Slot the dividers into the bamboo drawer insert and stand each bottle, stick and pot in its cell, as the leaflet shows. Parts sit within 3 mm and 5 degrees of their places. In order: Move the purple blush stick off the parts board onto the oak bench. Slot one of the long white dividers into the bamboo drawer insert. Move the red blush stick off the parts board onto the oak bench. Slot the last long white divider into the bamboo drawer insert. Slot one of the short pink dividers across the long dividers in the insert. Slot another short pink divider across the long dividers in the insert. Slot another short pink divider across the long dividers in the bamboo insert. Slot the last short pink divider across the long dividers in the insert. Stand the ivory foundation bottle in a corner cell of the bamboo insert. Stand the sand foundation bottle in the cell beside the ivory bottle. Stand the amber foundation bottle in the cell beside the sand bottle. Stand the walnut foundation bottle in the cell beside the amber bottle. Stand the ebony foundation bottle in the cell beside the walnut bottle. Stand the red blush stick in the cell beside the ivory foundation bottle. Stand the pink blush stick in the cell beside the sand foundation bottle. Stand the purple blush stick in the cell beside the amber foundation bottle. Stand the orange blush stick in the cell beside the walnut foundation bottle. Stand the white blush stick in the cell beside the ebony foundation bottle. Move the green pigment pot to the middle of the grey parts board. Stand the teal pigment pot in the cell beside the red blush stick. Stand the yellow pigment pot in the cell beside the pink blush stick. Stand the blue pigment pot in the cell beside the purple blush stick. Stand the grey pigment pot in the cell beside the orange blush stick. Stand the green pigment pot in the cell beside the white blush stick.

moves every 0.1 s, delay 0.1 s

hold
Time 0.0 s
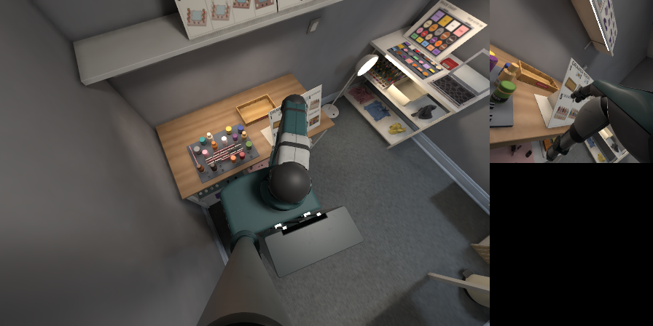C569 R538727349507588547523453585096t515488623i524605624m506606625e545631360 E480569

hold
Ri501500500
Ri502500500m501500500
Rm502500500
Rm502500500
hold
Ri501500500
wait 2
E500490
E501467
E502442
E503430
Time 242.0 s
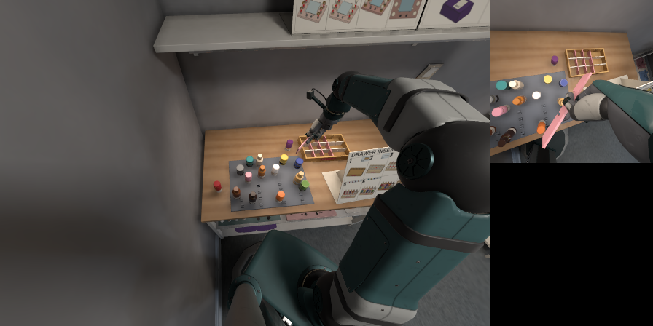C558 R562625351456579457558561554000t540572599i520543618m505540564e557538272 E535558

R510480487499492500500
R505490494499496500500
hold
hold
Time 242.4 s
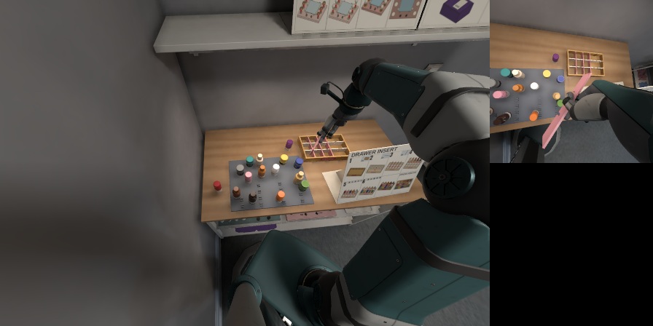C558 R567615345461579452550562560000t540572599i520543618m505540564e557535266 E535558

hold
B500500498
B499500490
B498500479
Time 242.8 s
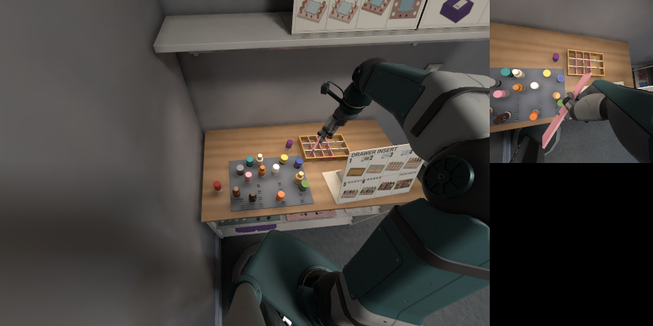C558 R567615345461578451550562560000t540572599i520543618m505540564e557535266 E535558

R501500500 B497500469
B496500459
R501500499 B495500450
R501500499 B494500442
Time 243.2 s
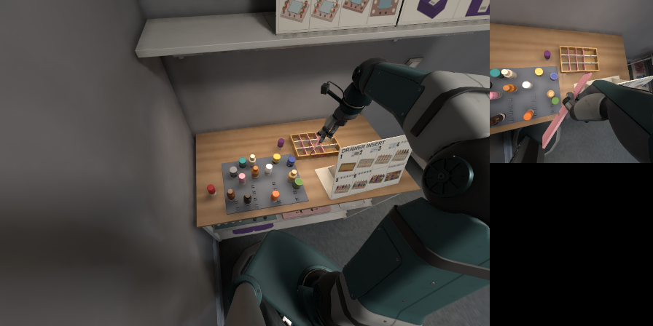C558 R567616345461578451550562560000t540572599i520543618m505540564e557536266 E535558

B494500435
R501499500 B493500430
B492501425
B492501422
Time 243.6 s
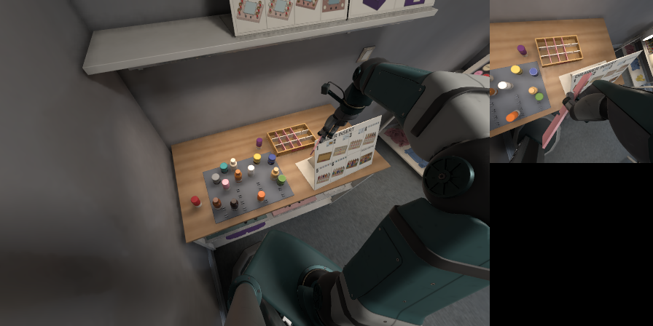C558 R567615345461578451550562560000t540572599i520543618m505540564e557535266 E535558

R500500499 B492501421
B493501422
B493501423
B493501426
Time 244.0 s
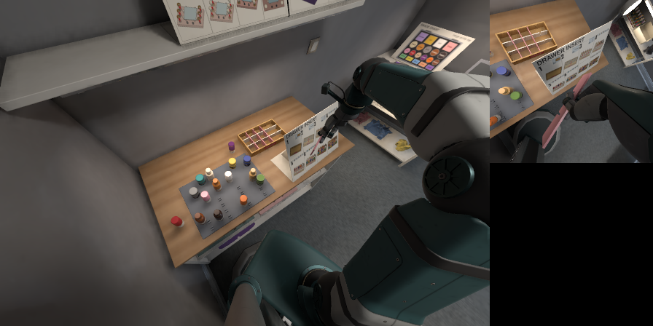C558 R567616345461578451550562560000t540572599i520543618m505540564e558535266 E535558

B493501430
B493500436
B494500443
B495500450
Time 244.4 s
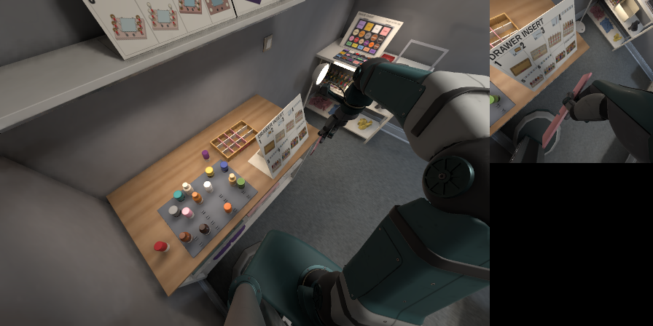C558 R567616345461578451550562560000t540572599i520543618m505540564e557536266 E535558

B496500459
B497500469
R499500500 B498500480
B499500490
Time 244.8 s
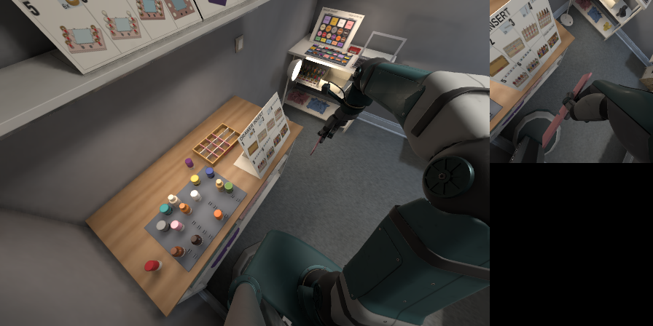C558 R567616345461578451550562560000t540572599i520543618m505540564e557536266 E535558

R499500500 B504500498
R499500500 B514500500
B525500500
R502501503 B537500500
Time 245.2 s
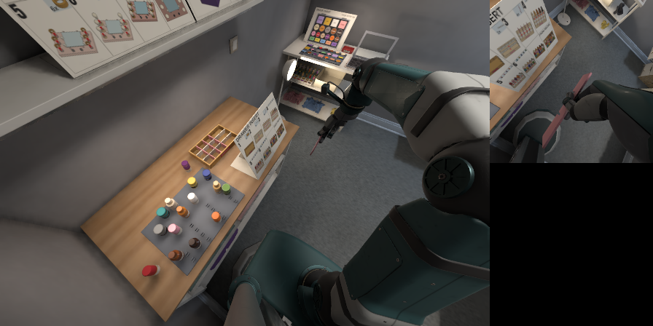C558 R567615345461579452551562560000t540572599i520543618m505540564e558535267 E535558

B547500500
B555500500
B560500499
B563500499
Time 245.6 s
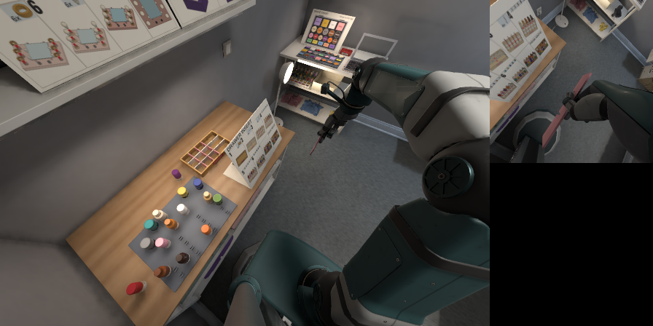C558 R567615345461578451550562560000t540572599i520543618m505540564e558535266 E535558

B564500499
B563500499
B560500499
B554500500
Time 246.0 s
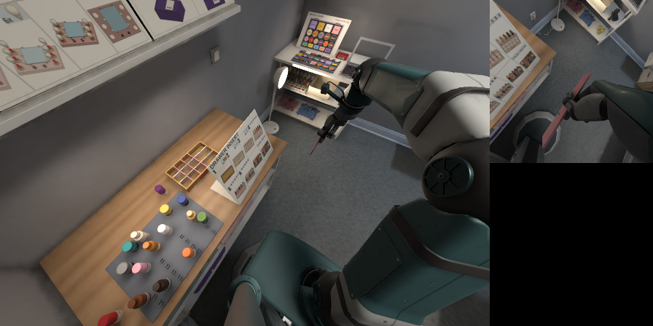C558 R567616345461578451550562560000t540572599i520543618m505540564e557536266 E535558

B545500500
B535500500
B524500500
B513500500
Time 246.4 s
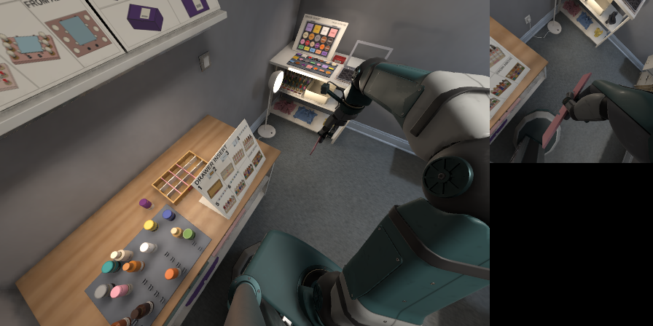C558 R567616345461578451550562560000t540572599i520543618m505540564e557536265 E535558

B504500502
B501500509
B502500519
B505500530
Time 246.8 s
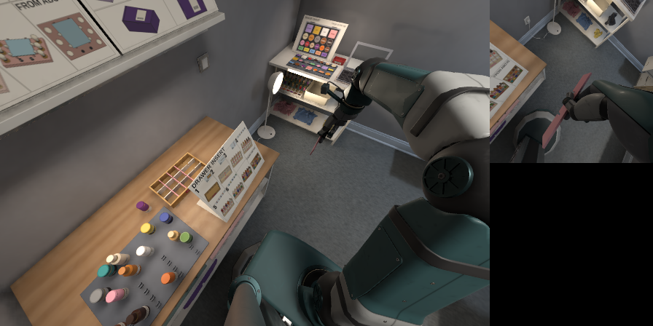C558 R567615345461578451550562560000t540572599i520543618m505540564e557536266 E535558

R499500501 B507500538
R499500500 B509500546
B510501553
B511501560
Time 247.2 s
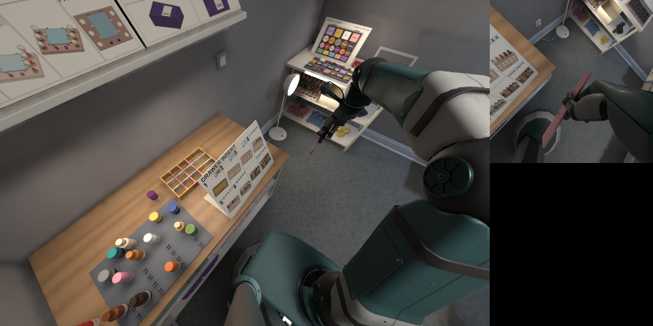C558 R567615345461578451550562560000t540572599i520543618m505540564e557535266 E535558

R499500501 B512501566
R499500500500499500500 B512501570
B513501574
B514501578
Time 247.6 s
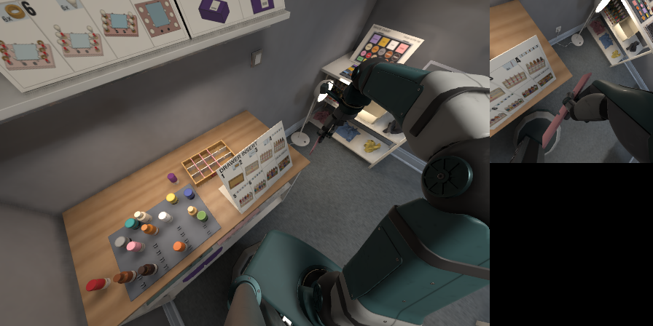C558 R566616345462578451550562560000t540572599i520543618m505540564e557536266 E535558

B515501580
B515501581
B515501581
B514501579
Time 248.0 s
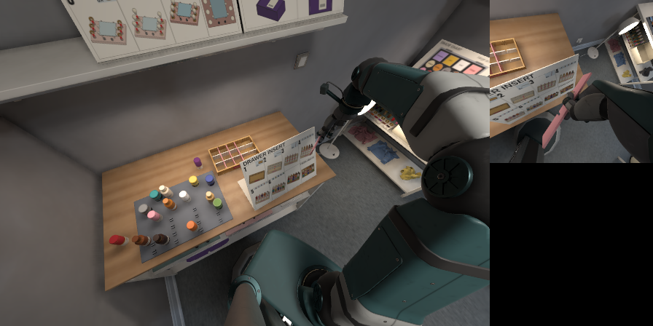C558 R566616345462578451550562560000t540572599i520543618m505540564e557536266 E535558

B513501577
B513501574
B513501569
B512501563
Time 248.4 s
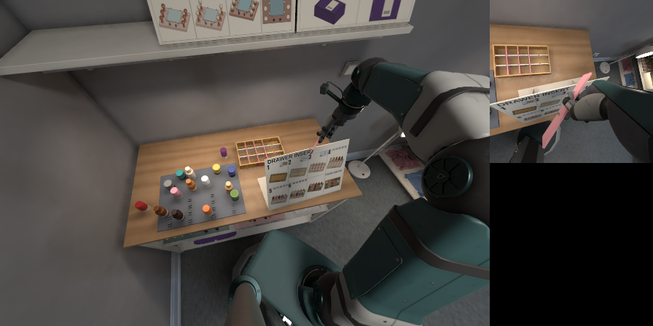C558 R567616345462578451550562560000t540572599i520543618m505540564e557536266 E535558

B510501556
B509501549
B507501542
R501500500 B506501533
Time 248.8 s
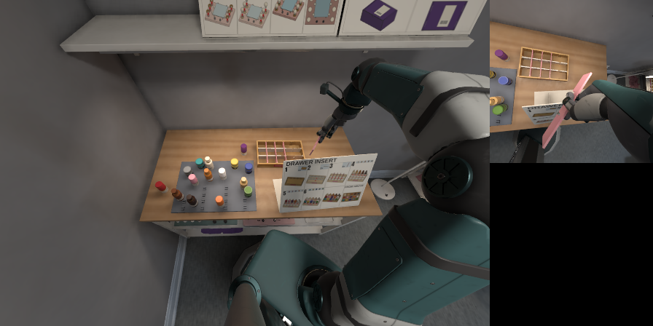C558 R567616345462578451550562560000t540572599i520543618m505540564e557536266 E535558

B504501524
R501499500500501500500 B503501515
R502499499
R501500499
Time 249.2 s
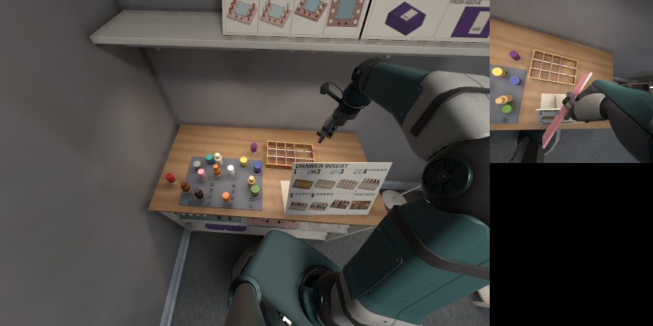C558 R567615345461578451550562560000t540572599i520543618m505540564e557536266 E535558

hold
hold
hold
R504509506500498500500 B500500500
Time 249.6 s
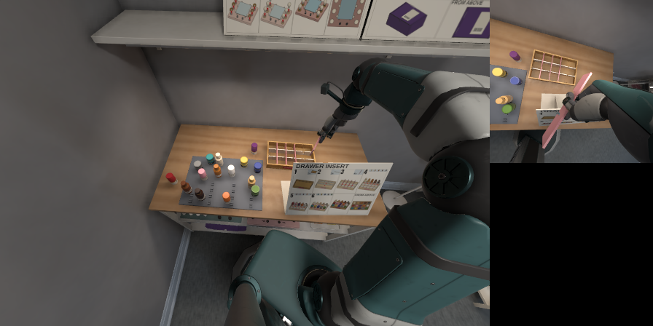C558 R567616345461578451550562560000t540572599i520543618m505540564e557535266 E535558

R508520513500496500500
R511531521500494500500
R514538526500492500500
R516541528500491500500
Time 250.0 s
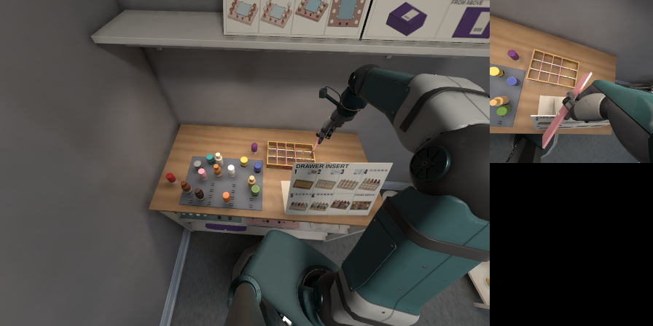C558 R570623350464578449547563562000t540572599i520544618m505540564e559539273 E535558

R516542528501490500500
R515543528501490500500
R515543528501490500500
R515543528501491500500
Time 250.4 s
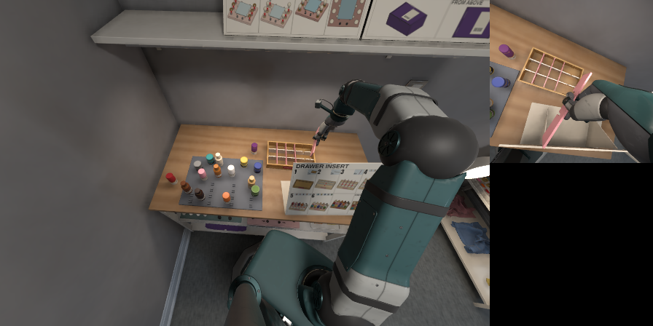C558 R577642362471578444537563568000t540572599i520544618m505540564e564551289 E535558

R516543528501491500500
R516542528501490500500
R515542527501490500500
R514544525501491500500
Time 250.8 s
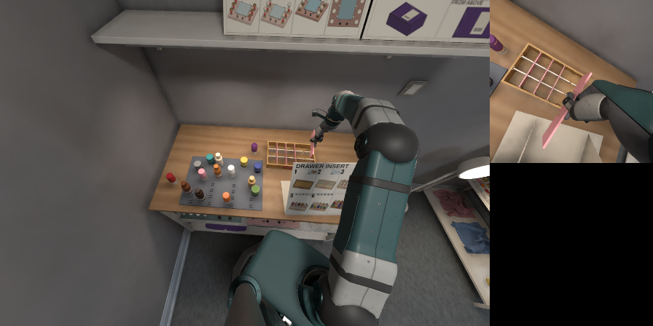C558 R584660374479578441526563573000t540572599i520544618m505540564e569569303 E535558

R512546523501492500500
R509548517501494500500
R506547511501496500500
R503536505
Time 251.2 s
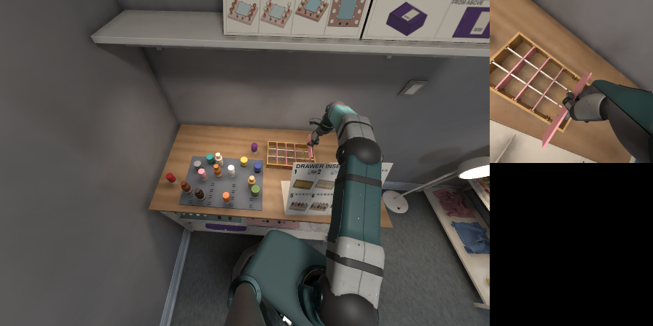C558 R589680383486578439517563576000t540572599i520544618m505540564e573592312 E535558

R501523501
R500512500
R500506500500500500500
hold
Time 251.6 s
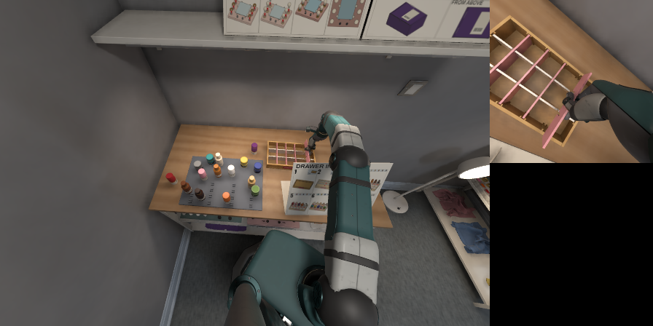C558 R590692385487578439516563576000t540572599i520544618m505540564e573602314 E535558

R500500500
hold
hold
R500503500
R500506500499500500500
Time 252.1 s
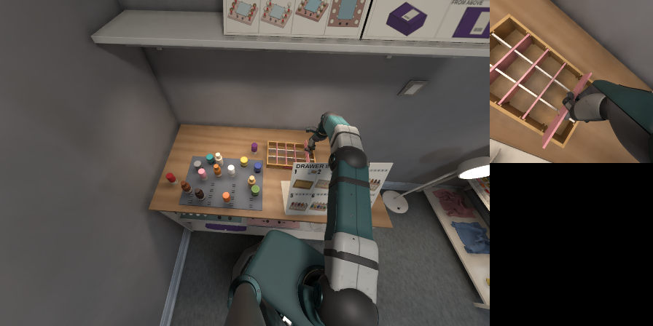C558 R590692385487578439516563576000t540572599i520544618m505540564e573602314 E535558

R500508500
R500508500
R500504501
R500503502
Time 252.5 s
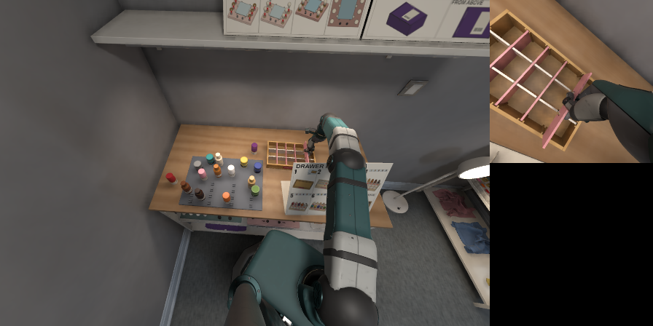C558 R590695385487577438516563576000t540572599i520544618m505540564e573606314 E535558

R500504501
R500506500
R500506499
R500504500
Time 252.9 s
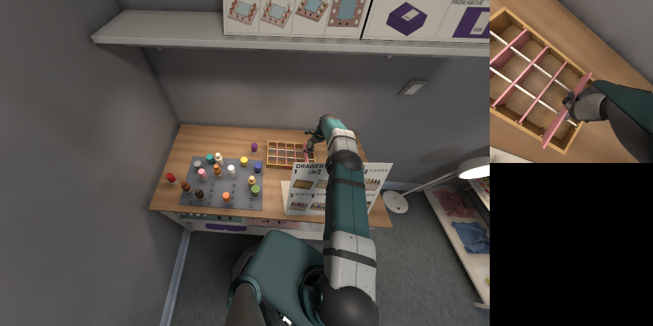C558 R590697385487577438516563576000t540572599i520544618m505540564e573608314 E535558

R500502500
hold
hold
R500501499503500499500
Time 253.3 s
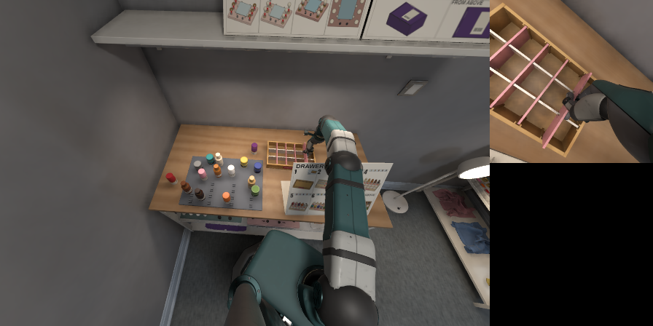C558 R590699385487577438516563576000t540572599i520544618m505540564e573609315 E535558

R500503498505500499500
R500504498504500499500
R500506498503500499500
hold
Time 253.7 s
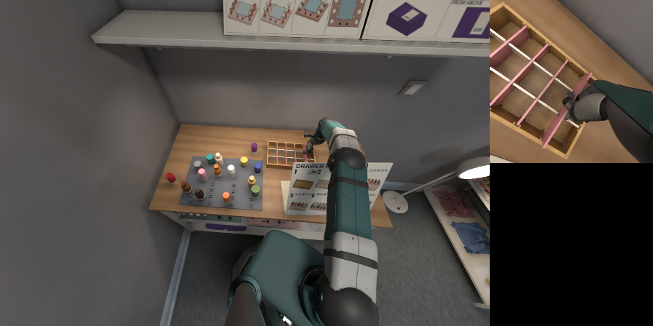C558 R590700385488580442516559579000t540572599i520544618m505540564e573604314 E535558

R500501499501500500500
hold
hold
Rt501498501i500499500
